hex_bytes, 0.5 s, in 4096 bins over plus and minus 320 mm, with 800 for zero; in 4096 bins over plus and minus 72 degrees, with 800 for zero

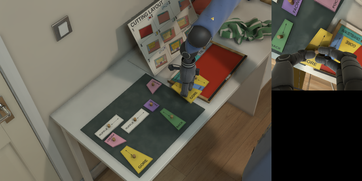R 120 1252 1060, -2 100 3, 30 -3 96, 2, tips 0 -15 158, 15 13 160, -15 6 158. Camera 1313, -7 76 65, 100 9 0

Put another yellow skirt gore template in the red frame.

6FAB2F825800800801FFF800800800800800800800800800
